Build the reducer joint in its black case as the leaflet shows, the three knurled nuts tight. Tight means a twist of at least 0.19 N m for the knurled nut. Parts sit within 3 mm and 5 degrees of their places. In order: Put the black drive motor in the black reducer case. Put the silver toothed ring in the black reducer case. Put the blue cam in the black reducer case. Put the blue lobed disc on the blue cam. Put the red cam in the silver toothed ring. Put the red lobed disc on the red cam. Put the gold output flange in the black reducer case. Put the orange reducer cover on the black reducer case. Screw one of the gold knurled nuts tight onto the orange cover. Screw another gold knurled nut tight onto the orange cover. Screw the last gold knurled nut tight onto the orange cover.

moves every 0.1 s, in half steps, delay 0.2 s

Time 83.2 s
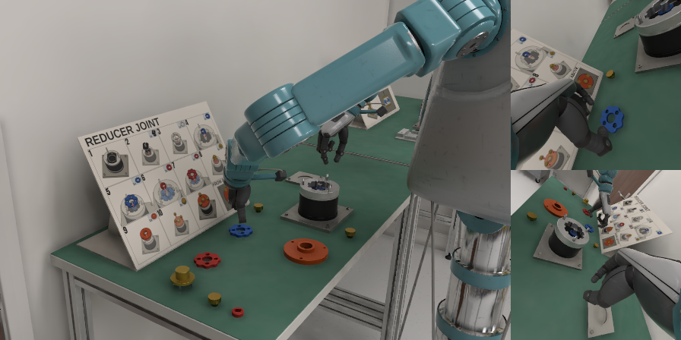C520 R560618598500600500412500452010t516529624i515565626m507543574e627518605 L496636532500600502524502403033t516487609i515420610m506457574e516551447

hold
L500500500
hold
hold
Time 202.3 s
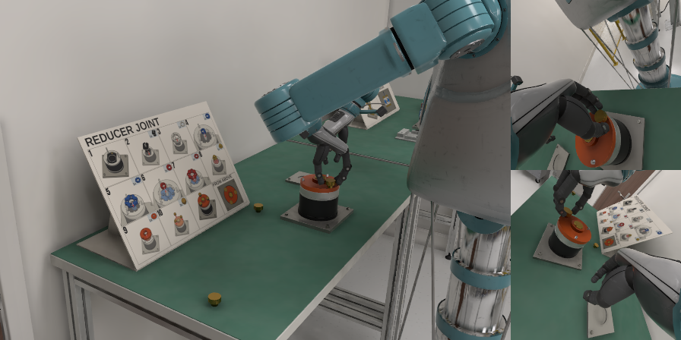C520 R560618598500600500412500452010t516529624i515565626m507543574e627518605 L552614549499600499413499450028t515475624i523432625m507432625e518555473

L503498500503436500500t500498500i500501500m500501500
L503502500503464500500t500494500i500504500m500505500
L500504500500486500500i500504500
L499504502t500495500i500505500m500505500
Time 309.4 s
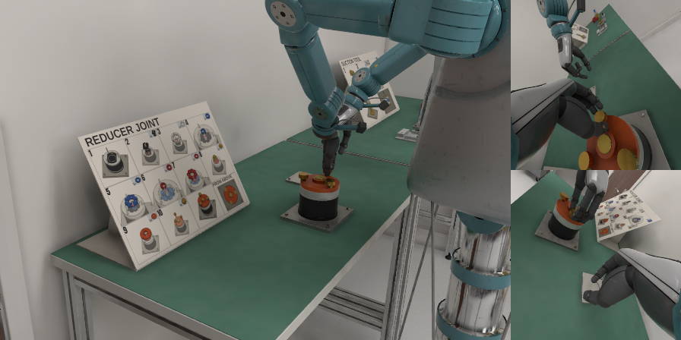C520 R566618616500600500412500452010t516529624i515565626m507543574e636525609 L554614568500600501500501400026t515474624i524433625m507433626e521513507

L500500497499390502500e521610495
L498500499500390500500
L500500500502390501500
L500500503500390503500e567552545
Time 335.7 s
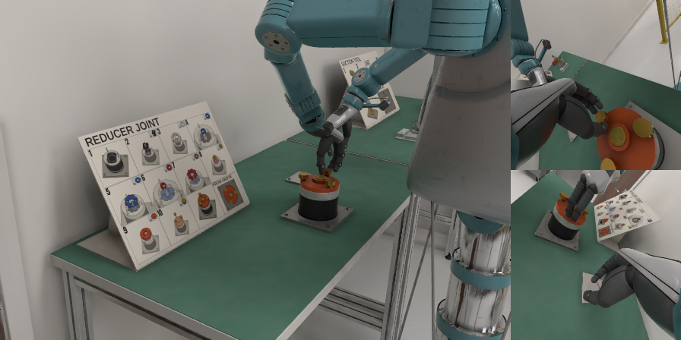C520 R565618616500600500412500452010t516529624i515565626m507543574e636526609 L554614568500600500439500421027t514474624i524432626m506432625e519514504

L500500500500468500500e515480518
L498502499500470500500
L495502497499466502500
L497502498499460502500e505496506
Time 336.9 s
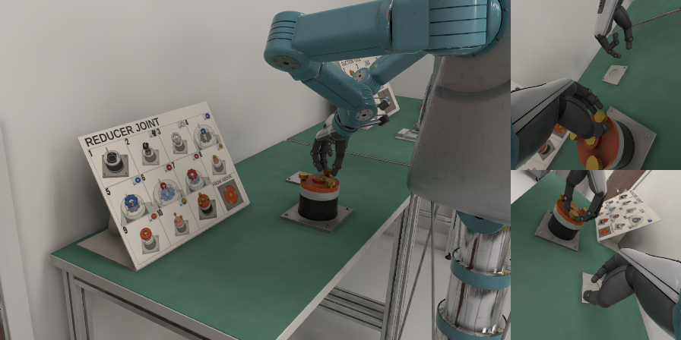C520 R565618616500600500412500452010t516529624i515565626m507543574e636526609 L553614567501600499572499430028t515475624i524432626m506432625e523532505

L503500502502418501500e552536534
L502500501500442503500t500497500i500505500m500504500
L499502502500470503500t500495500i500507500m500505500
L499504502502490501500i500507500m500505500
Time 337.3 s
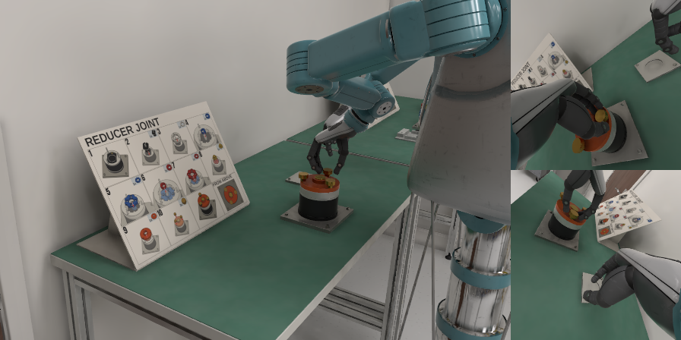C520 R566618616500600500412500452010t516529624i515565626m507543574e636526609 L554614567500600500598500482026t515474624i524433626m506433625e533541511

Lt500498500i500502499m500505500
L499502502500504500500t500501500m500505500
L502502501500516500500t501492498i499507498m500503498
L502502501500530500500t502478493i498514497m499508496
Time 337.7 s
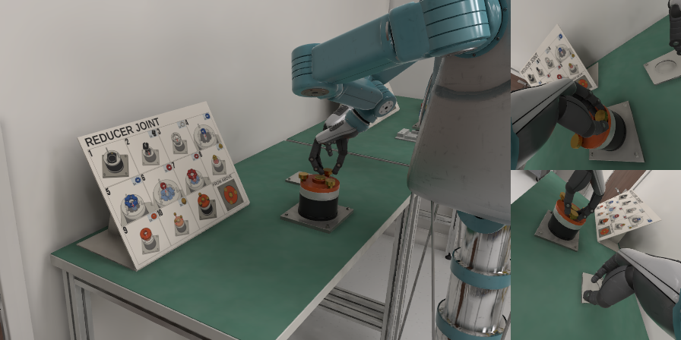C520 R565618616500600500412500452010t516529624i515565626m507543574e636526609 L553615567500600500599500486020t515472625i524437625m506438626e534542512

L502502501500536500500t503469489i497517495m499512494
L502500501500534500500t503468487i496519493m499514493
L500500500500530500500t503466485i496520492m500515493e481482492
L499500502500526500500t502465483i496522491m500515492
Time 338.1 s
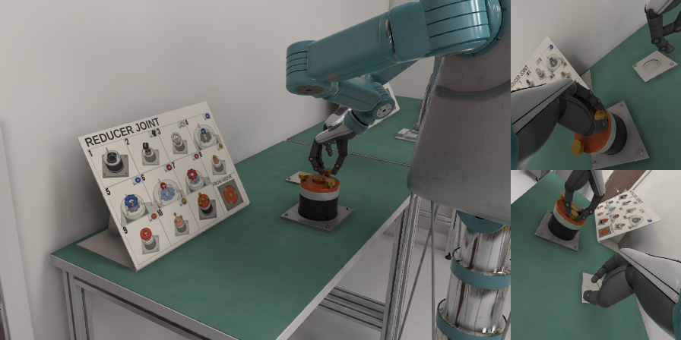C520 R565618616500600500412500452010t516529624i515565626m507543574e636526609 L553615567499600500593501464015t517469624i524438626m505440625e530540509

L500500503500522500500
L500500503500520500500m500513493
L500500503500520500500
L500500503500520500500
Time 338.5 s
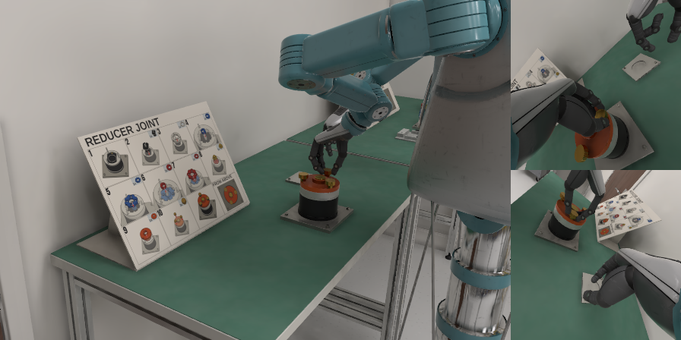C520 R565618616500600500412500452010t516529624i515565626m507543574e636526609 L553615567499600500586501449014t520469624i525438626m506441624e527537508

L502500504501520498500t497466484
L502500504501520498500
L502500504500520500500t495465484m499512494
L504500505500522500500
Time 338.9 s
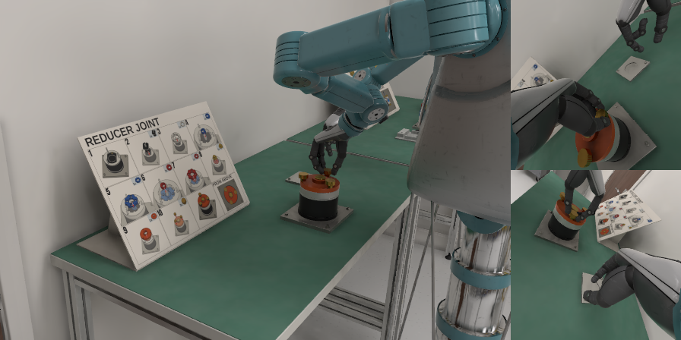C520 R565618616500600500412500452010t516529624i515565626m507543574e636526609 L553615567500600500577501437014t522469624i525438626m506442624e525536506

L505500503500522500500t493465483
L503500502500522500500e491486496
L503500502500520500500
L503500502500520500500t492466484
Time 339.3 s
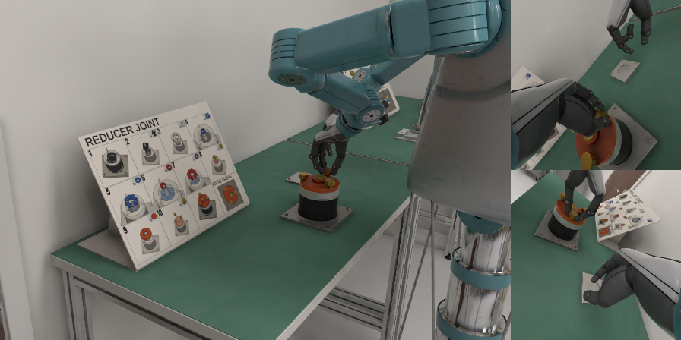C520 R565618616500600500412500452010t516529624i515565626m507543574e636526609 L553615567499600500569501428013t522468624i526438626m505443624e523534504

L502500504498522499500
L502500504498522499500t490467484
L502500504500522500500
L503500502500520500500
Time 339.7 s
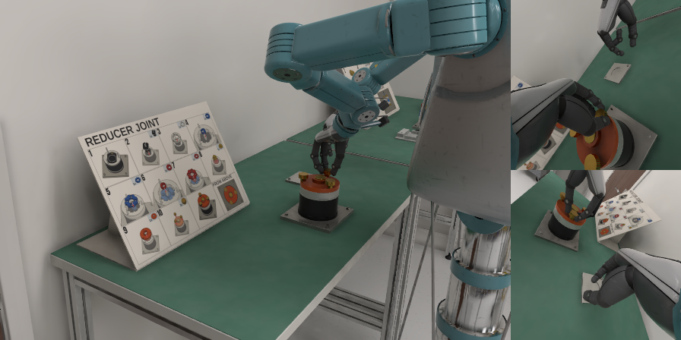C520 R565618616500600500412500452010t516529624i515565626m507543574e636526609 L553615567500600500558500419012t522467624i526438626m505443624e521532503

Lt489467484
hold
Lt488467484
hold
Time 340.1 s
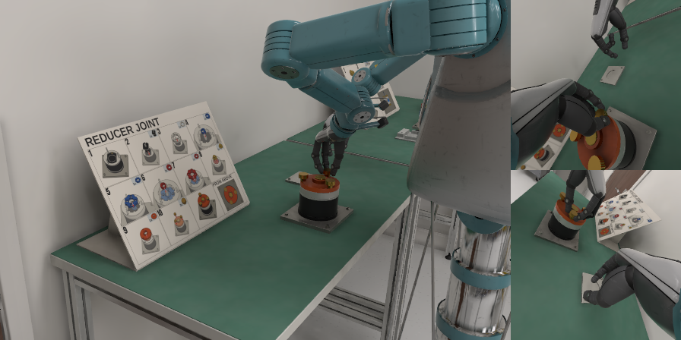C520 R565618616500600500412500452010t516529624i515565626m507543574e636526609 L553615567499600500552500415012t522467623i526438626m504443624e520531502

Lt487467484
Lt493479492i496514495m501507497
Lt498496499i499502499m500501499
Lt500501500i500499500m500499500
L503500502t499501500i500499500m500498500
Lt498502500i500499500m500498500
Lt499502500i500498500m500498500
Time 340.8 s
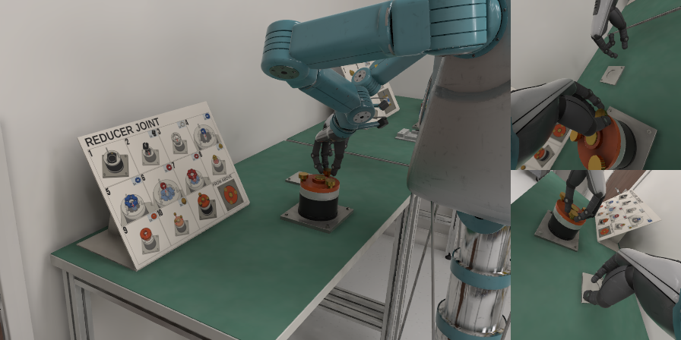C520 R565618616500600500412500452010t516529624i515565626m507543574e636526609 L553615567500600500551500414017t524470624i526435626m504441624e520531501

Lt496506500i500494499m501493500
Lt494506500i499496499m501491501
Lt494503500m502491501
Li499500500m502497501
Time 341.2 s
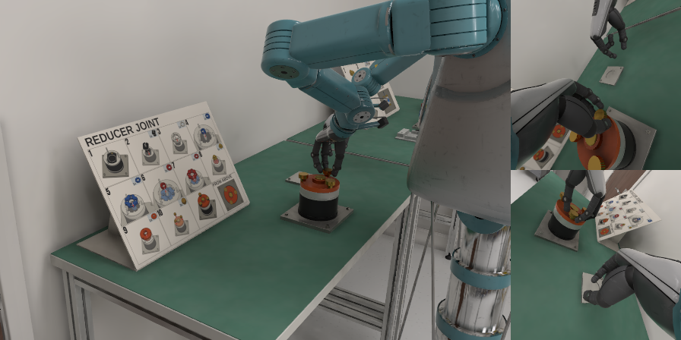C520 R565618616500600500412500452010t516529624i515565626m507543574e636526609 L554615567500600500551500414027t520475624i525431626m505434624e520531502

L497500500500494500500t498499501i499501500
L497500500500480500500m500502500e510506510
L500500500500460500500m500501500
L502500501502438501500e532528527
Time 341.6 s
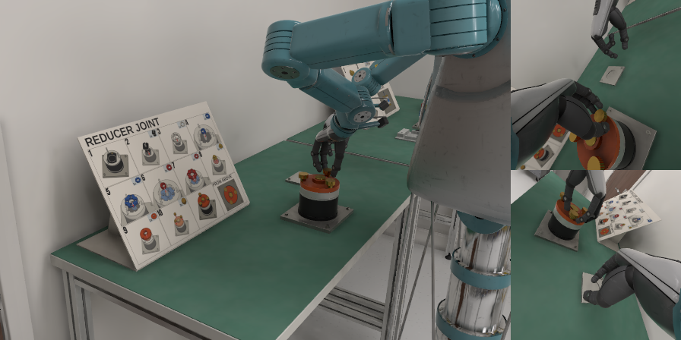C520 R565618616500600500412500452010t516529624i515565626m507543574e636526609 L553615567500600500556500417029t516475625i524431625m506431625e520532502

L502500501502422501500
L500500500500418500500e548536536
L501500498500424500500t499495500i500505500m500504500
L501500498500440500500t499494500m500505500
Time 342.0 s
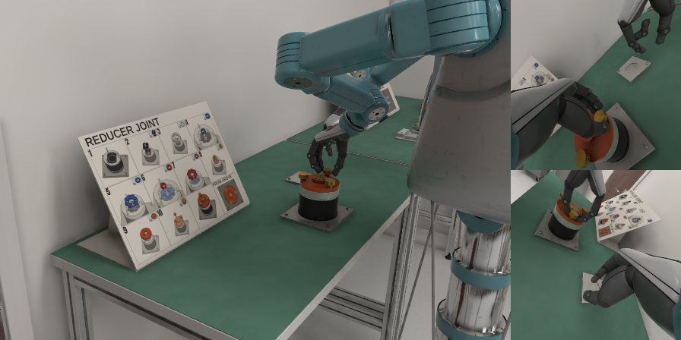C520 R565618616500600500412500452010t516529624i515565626m507543574e636526609 L553615568500600500590500456028t516474625i524432625m506431625e528538508

L500500500499460502500t500494500i500505500m500505500
L499500502499480502500t500500499i500506500m500505500
L500500500500500500500i499500500m500505500
L500500500500520500500t501492498i499503499m500502499
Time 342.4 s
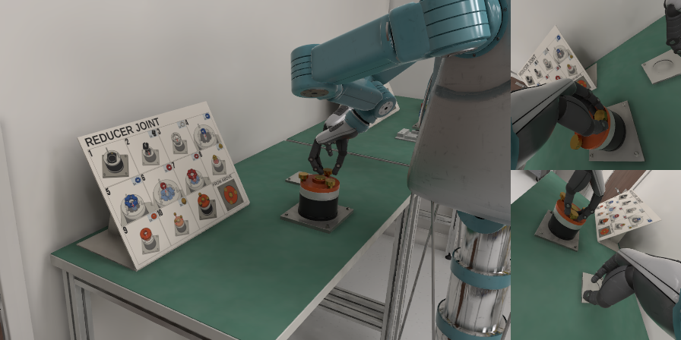C520 R566618616500600500412500452010t516529624i515565626m507543574e636526609 L553615567500600500599500487020t515471625i524437626m506437626e534543512

L500500500500532500500t502477493i498509496m499507496e480482491
L500500500500536500500t503469489i498514495m499511494
L500500500500534500500t503469488i498515494m499512494
L499500502500528500500t502467486i497517494m500513494
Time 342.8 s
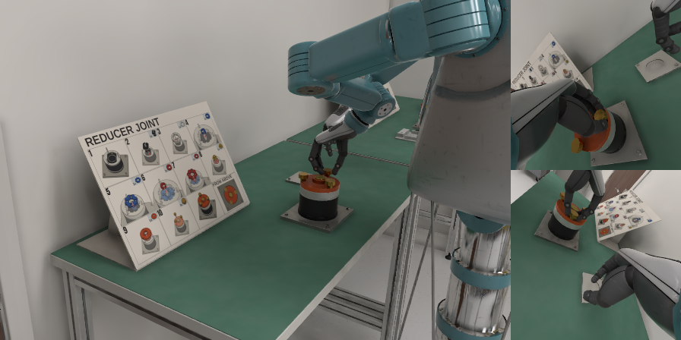C520 R566618616500600500412500452010t516529624i515565626m507543574e636526609 L554615567500600500595500469016t516469624i524437625m506439625e531540510

L499500502500524500500t502464483i497520492m500514493
L499500502500522500500t501463482i497521492m500514493
L500500503500522500500
L499498504500520500500
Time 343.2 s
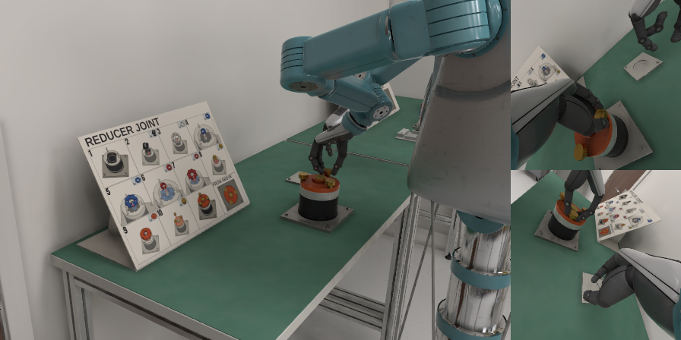C520 R565618616500600500412500452010t516529624i515565626m507543574e636526609 L553615567500600500588500452015t518468624i524436625m506440624e528538508

L499498504500520500500e489486495
L499500504502520501500
L499500504503520500500t497464483
L501498506501520498500
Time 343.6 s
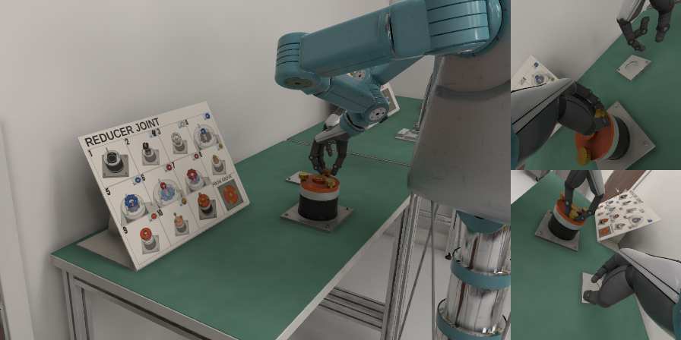C520 R565618616500600500412500452010t516529624i515565626m507543574e636526609 L553615567499600500580500440014t521468624i525436625m505441624e525536506

L501498506500522500500t495464482
L501498506500522500500
L501498506500520500500t493464483m500511495
L503498507500520500500e492486497
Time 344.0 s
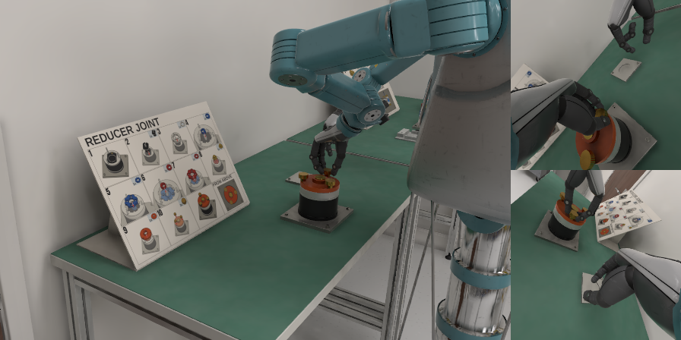C520 R565618616500600500412500452010t516529624i515565626m507543574e636526609 L553615567500600500570500428013t522467624i525436626m505442624e523535504

L504498505500522500500t491464483
L502498504500522500500
L502500504501522498500t489465482i496522491m501511494
L502500504503522500500
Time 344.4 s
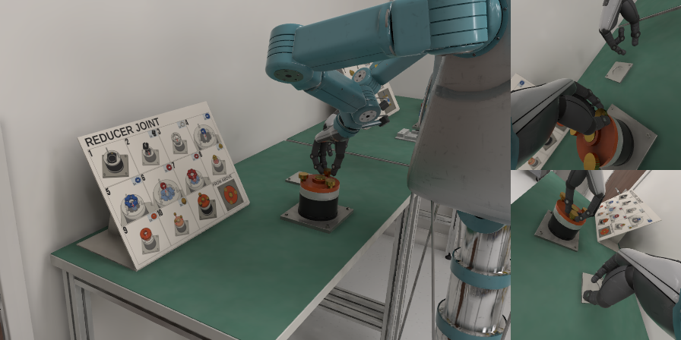C520 R565618616500600500412500452010t516529624i515565626m507543574e636526609 L553615567500600499561500421013t523467624i524436626m505442624e521532503

L502498504502520501500
L504498505500512500500t487465482
hold
Lt486465482m500510495
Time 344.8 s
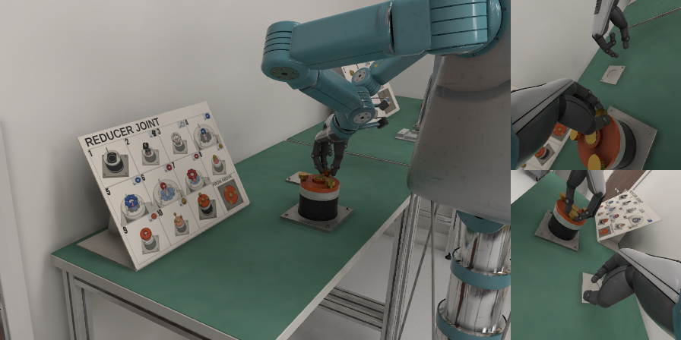C520 R565618616500600500412500452010t516529624i515565626m507543574e636526609 L553615567499600500552500415013t523467624i523436626m505442624e520531501

hold
Lt494477491i499514495m500506497
Lt498496499i500502499m501501499
Lt500501500i500499500m501499500
Lt499501500i500499500m501498500
Lt498501500i500498500m500498500
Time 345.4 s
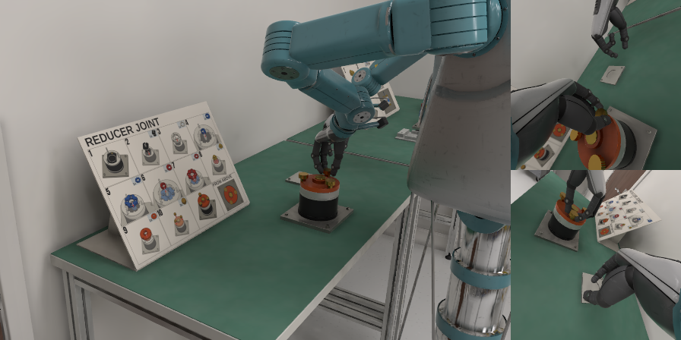C520 R565618616500600500412500452010t516529624i515565626m507543574e636526609 L553615567500600500552500414016t525468624i523434626m505441624e520531501

L503500502t498502500i500497500m500498500
Lt496508500i500493500m500492501
Lt493510500m501488501
Lt494507500i500498500m502489501
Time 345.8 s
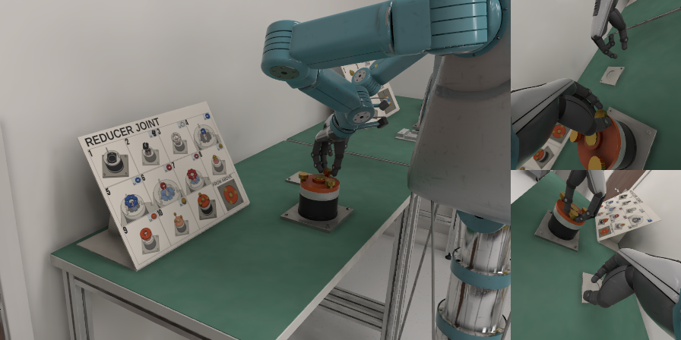C520 R565618616500600500412500452010t516529624i515565626m507543574e636526609 L553615567500600500551500414028t521474625i523429626m505435625e520531501

Lt496502500m501496500
L500494500t498499500
L500480500e496482502
L500468500t499499500m500501500e493474503
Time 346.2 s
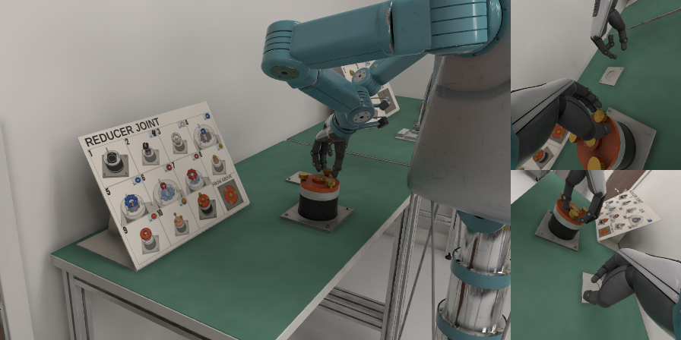C520 R565618616500600500412500452010t516529624i515565626m507543574e636526609 L553614567500600500551500414035t516478625i523428626m506428625e520531501

L500464500e493474500
L500470500e494480498
L500482500
hold
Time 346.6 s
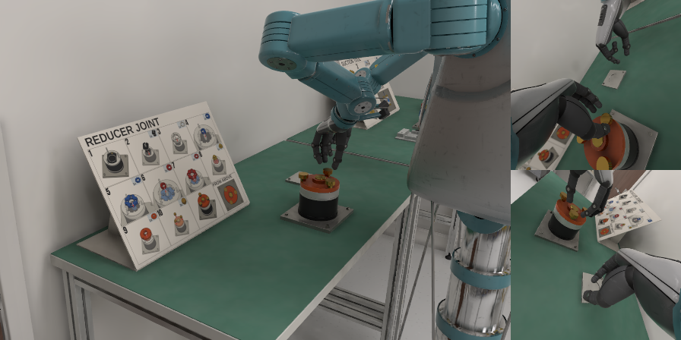C520 R565618616500600500412500452010t516529624i515565626m507543574e636526609 L554608567500600500551500414034t515478625i523428626m506429625e518526501

hold
hold
L489500485t500504500i501496500m500496500
L477500464t500510500i501490500m500490500
L459500437t500512500i500488500m500488500e466488444
